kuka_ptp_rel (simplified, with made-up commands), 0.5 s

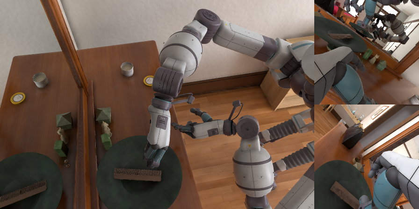R joints 146 22 -89 81 104 -46 -23, 866 148 215, 40 16 -90, 18 95 25, 34, tips 23 21 138, 24 96 140, 8 54 93. L joints 90 33 -43 138 23 -87 122, 687 -26 110, 45 -79 -42, -87 -50 0, 59, tips 21 -4 153, 21 -112 155, 9 -54 92. Torso joints 276. Camera 900 469 983, -11 -55 -83, -98 19 0

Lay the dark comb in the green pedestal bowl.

END
